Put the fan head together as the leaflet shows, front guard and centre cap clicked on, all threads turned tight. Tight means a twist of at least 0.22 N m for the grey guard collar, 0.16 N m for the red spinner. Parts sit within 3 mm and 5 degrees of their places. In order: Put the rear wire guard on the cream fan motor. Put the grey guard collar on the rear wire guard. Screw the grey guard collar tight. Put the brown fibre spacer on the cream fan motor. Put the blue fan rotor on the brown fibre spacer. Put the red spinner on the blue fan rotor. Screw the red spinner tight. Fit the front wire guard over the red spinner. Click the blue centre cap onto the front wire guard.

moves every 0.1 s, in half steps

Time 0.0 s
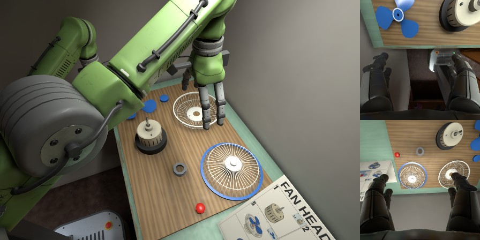C550 R514587339500600500466500594126t518426647i518574647m482574647r482426647e461544285 L424629390500600500534500406126t518574647i518426647m482426647r482574647e380593332

R499498496 L499498499
B503504500
B509514502
L499500499 B518528503
B526539505
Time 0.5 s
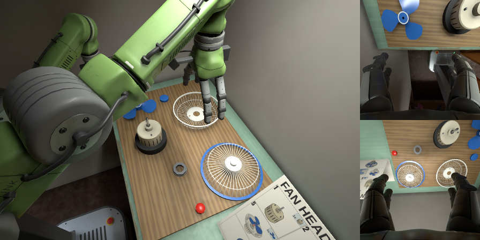C550 R515586345500600501466499594126t518426647i518574647m482574647r482426647e463544292 L425627397500600501534501406126t518574647i518426647m482426647r482574647e382593338

B532547505
L501506513 B533548506
B530544505
B523535504
B515523502
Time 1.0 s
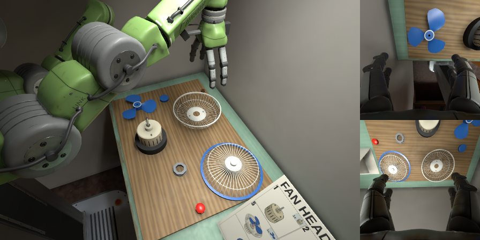C550 R521588377500600499464501593126t518426647i518574647m482574647r482426647e469544319 L430630426500600499536499407126t518574647i518426647m482426647r482574647e387592364

hold
hold
hold
hold
hold
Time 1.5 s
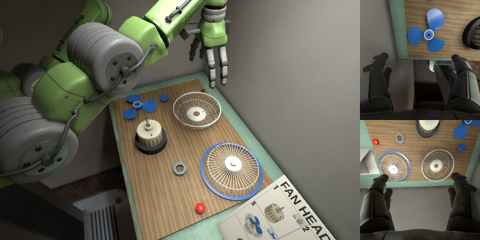C550 R520587375500600500464500593126t518426647i518574647m482574647r482426647e469544322 L429628425500600500536500407126t518574647i518426647m482426647r482574647e387592367

hold
hold
hold
hold
hold
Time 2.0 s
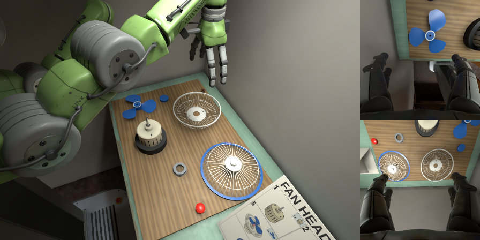C550 R520587377500600500464500593126t518426647i518574647m482574647r482426647e469544322 L430628426500600500536500407126t518574647i518426647m482426647r482574647e387592367

R493516496500508500500t500501500i500499500m500499500r500501500 L524506499500528500500t500499500i500501500m500501500r500499500
R489538502500514500500t500507500i500494500m500494500r500506500 L551516505500558500500t500493500i500507500m500507500r500493500
R487560507500520500500t500512500i500488500m500488500r500512500 L573524505500582500500t500488500i500512500m500512500r500488500
R486568508500524500500t500511500i500489500m500489500r500511500 L582526506500594500500t500489500i500511500m500511500r500489500e543512531
R481574504500530500500t500509499i500489499m500489499r500511499e494542503 L586526504501598499500t500491500i500511500m500511500r500489500e546502531
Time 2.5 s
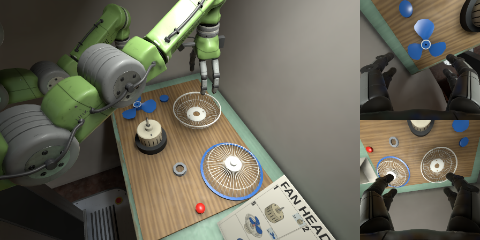C550 R518600379500600499479500598107t518439647i518561647m482561647r482439647e468554323 L445634428499600499477499403108t518562647i518438647m482438647r482562647e395596373

R479576503500530500500t500506500i500489500m500489500r500511500 L586524502500600497500t500494500i500511500m500511500r500489500e547494527
R477578502501532499500t500505500i500489500m500489500r500511500e492528500 L585524500500600497500t500495500i500511500m500511500r500489500e551500529
R477582502501532499500t500505500i500488500m500488500r500512500 L585526503500600497500t500495500i500511500m500511500r500489500
R480578505501532499500t500507500i500489500m500489500r500511500 L588526506502600496500t500493500i500511500m500511500r500489500
R480582505500530500500t500508500i500489500m500489500r500511500 L588526506502598496500t500492500i500511500m500511500r500489500
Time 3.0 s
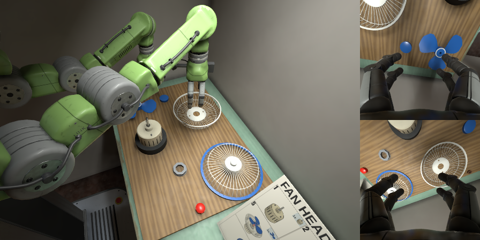C550 R513618380500600500505500600083t518447647i518546647m482546647r482454647e464565321 L465640429499600499414499448084t518553647i518453647m482453647r482547647e408596381

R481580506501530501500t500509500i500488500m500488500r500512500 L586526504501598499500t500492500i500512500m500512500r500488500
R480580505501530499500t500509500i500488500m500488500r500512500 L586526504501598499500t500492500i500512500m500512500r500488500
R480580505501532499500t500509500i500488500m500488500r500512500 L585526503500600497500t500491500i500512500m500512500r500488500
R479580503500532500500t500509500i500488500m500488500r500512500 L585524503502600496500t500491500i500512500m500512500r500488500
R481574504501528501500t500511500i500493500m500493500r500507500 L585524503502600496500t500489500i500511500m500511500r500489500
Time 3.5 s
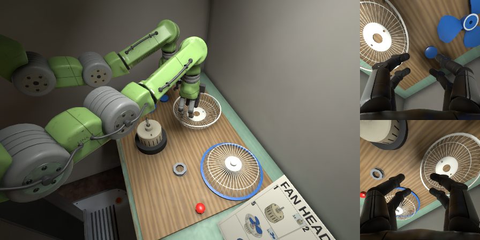C550 R508641382500600499534501594048t518463647i518527647m482527647r482473647e461579322 L490648431499600499409499541050t518538647i518472647m482472647r482528647e425597388

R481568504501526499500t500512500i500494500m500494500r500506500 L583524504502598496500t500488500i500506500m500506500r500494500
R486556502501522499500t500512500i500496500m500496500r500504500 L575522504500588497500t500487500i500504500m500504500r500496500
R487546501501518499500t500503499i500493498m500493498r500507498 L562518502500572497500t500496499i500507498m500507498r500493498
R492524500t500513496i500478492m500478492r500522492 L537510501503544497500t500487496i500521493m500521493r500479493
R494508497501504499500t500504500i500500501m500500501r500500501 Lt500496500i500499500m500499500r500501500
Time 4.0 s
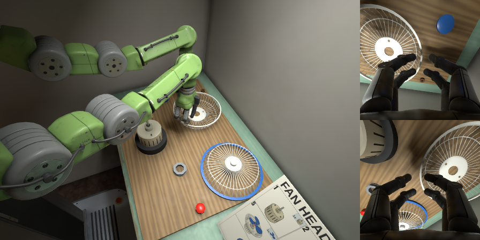C550 R506653384500600500548500588017t518479645i518512643m482512643r482488643e459585322 L505653432499600500448500586017t518521645i518488644m482488644r482512644e439589392

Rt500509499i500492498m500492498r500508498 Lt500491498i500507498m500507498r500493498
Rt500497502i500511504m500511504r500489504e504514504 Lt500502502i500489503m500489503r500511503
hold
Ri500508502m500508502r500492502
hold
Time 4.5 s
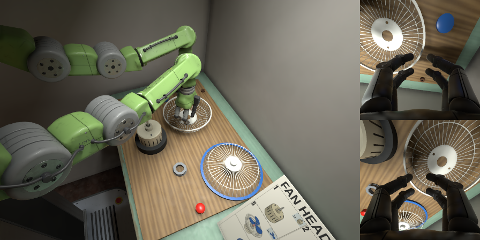C550 R506653384501600500548500588026t518478646i518521647m482521647r482479647e459586322 L505653432500600500448500585026t518521647i518479646m482479646r482521646e438590392

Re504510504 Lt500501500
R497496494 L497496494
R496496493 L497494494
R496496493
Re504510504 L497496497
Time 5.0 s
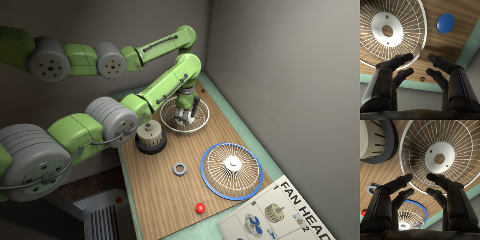C550 R506653383501600500548500588028t518478647i518522647m482522647r482478647e458587321 L505653432500600500448500585028t518522647i518478646m482478646r482522646e438590392

Re506510503 Le503494503
hold
R493498493500496500500 L496498496500508500500
R485496484500488500500 L493498493500520500500
R474500472500480500500 L488498490500534500500
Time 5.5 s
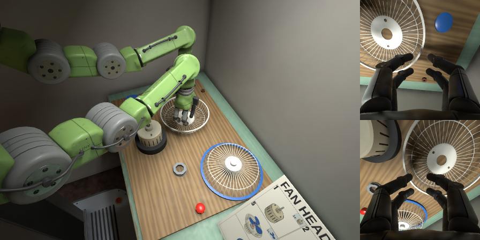C550 R504653382500600500543500590028t518478647i518522647m482522647r482478647e457590320 L504653432500600500456500590028t518522647i518478646m482478646r482522646e438590391

R469500464500472500500 L483498488500546500500
R469500464500472500500 L483498488500548500500
R473498468501476501500 L488500490500542500500
R480500478499482501500 L493500493500530500500
L496500496
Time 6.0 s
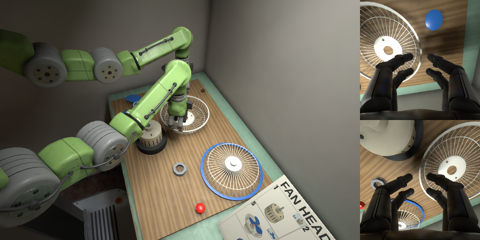C550 R498653375500600500524499597028t518478647i518522647m482522647r482478647e451599313 L501653430500600500489500599028t518522647i518478646m482478646r482522646e435594390

L497498497
hold
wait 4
R499498496
L497496497
hold
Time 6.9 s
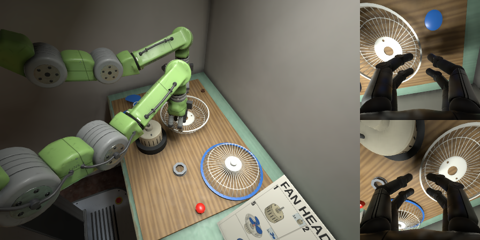C550 R498653375500600500524500597028t518478647i518522647m482522647r482478647e451598313 L501653430500600500489500599028t518522647i518478646m482478646r482522646e435594390

hold
R499520499 L500520497
R499540499 L500540497
R499548499 L497548497
R500540500 L499540499
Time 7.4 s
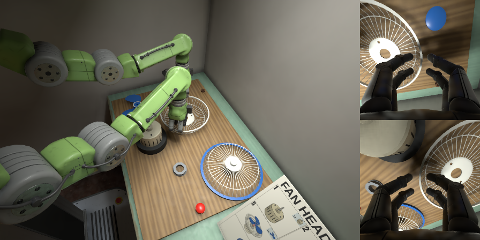C550 R498661375500600500524500597028t518478647i518522647m482522647r482478647e451600313 L501661430500600500489500599028t518522647i518478646m482478646r482522646e435595390

R499534499503500500500 L499532499
R497526497 L497524497
R499514496 L496514496
hold
hold
Rt500503500i500497500m500497500r500503500 Lt500497500i500502500m500502500r500498500
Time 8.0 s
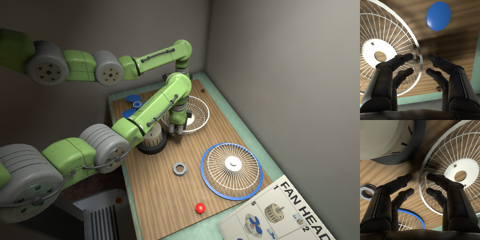C550 R498666375500600501524499597028t518478647i518522647m482522647r482478647e451601312 L501665430500600500489500599028t518522647i518478646m482478646r482522646e435596390

Rt500505500i500495500m500495500r500505500 Lt500495500i500504500m500504500r500496500
Rt500505500i500495500m500495500r500505500 Lt500495500i500504500m500504500r500496500
R497498497t500505500i500495500m500495500r500505500 Lt500495500i500504500m500504500r500496500
Rt500505500i500495500m500495500r500505500 Lt500495500i500504500m500504500r500496500
Rt500505500i500495500m500495500r500505500 Lt500495500i500504500m500504500r500496500
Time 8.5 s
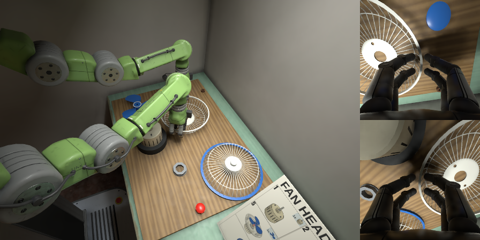C550 R498666375500600501524499597014t518485647i518515647m482515647r482485647e451602312 L501665430500600500489500599016t518515647i518483646m482483646r482517646e435597390

Rt500505500i500495500m500495500r500505500 Lt500495500i500504500m500504500r500496500
Rt500505500i500495500m500495500r500505500 Lt500495500i500504500m500504500r500496500
Rt500505500i500494500m500494500r500506500 Lt500495500i500504500m500504500r500496500
Rt500505500i500494500m500494500r500506500 Lt500499500i500504500m500504500r500496500
Rt500501499i500498499m500498499r500502499 Li500505500m500505500r500495500
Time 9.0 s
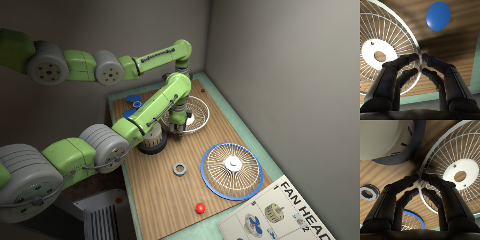C550 R498665375500600501524499597002t518491647i518509648m482509648r482491647e451601312 L501665430500600500489500599005t518509647i518489646m482489646r482511646e435596390

Rt500513493i500481490m500481490r500519490 L499498496t500501499i500505500m500505500r500495500
Rt500525484i500466476m500465476r500534476 Li500505500m500505500r500499500
Rt500532478i500457465m500457465r500543465 Lt500498499i500501499m500501499r500498499
Rr500542467 Lt500485494i500518490m500518490r500480490
Rm500458467 Lt500474485i500533477m500533477r500464476
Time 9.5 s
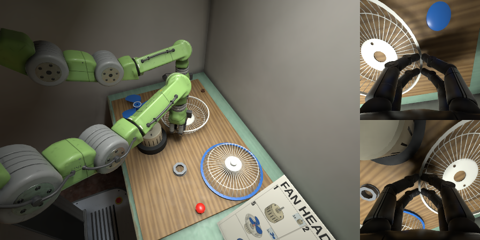C550 R498666375500600501524499597000t519493646i518507646m482507646r482493646e451602312 L501666430500600500489500599000t518508646i518493646m482494646r482508646e435597390

Lt500468478i500542466m500541466r500456465
R499492499 L499490496t500469479i500541467m500541467r500457466
R499484499 L499482496r500458467
R499474499 L500474497
R497468497 L499468496
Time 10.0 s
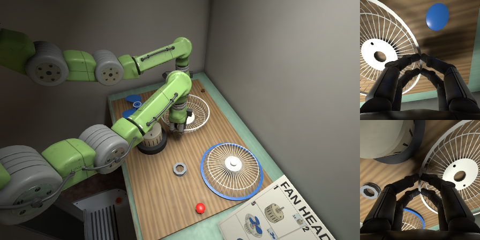C550 R498662375500600502524498597000t519493646i518507646m482507646r482493646e451601312 L502662430500600500489500599000t519507645i518494645m482494645r482508646e435596390

R497464497 L499462496
R499464499 L497462497
R499474499 L499474499
L497490497
hold
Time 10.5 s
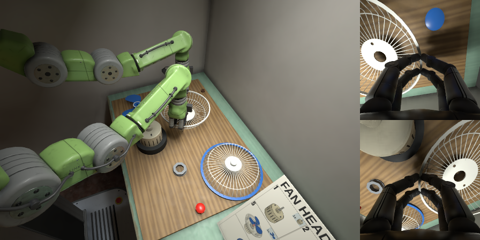C550 R498657375500600502524498597000t519493646i518507646m482507646r482493646e451600312 L501657430500600499489500599000t519507645i518494645m482494645r482507646e435595390

hold
R497492497 L499492496
R497480497e504486504 L499478496e503492500
R497472497e505480506 L499468496e503486500
R500474497e505478506 L497472497e504484502
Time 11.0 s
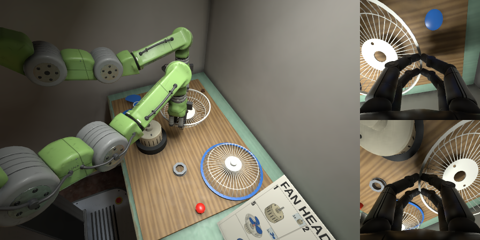C550 R498653375500600502525498597000t519493646i518507646m482507646r482493646e451599312 L501653430500600500489500599000t519507645i518494645m482494645r482507646e435594390

R497482497e505482506 L497482497e503484500
R499488499e504482504 L497488497e503486500
R499486499e504482504 L500484497e503484500
R499484499e504482504 L500484497e503486500
R497484497e504484504 L499484496e503486500
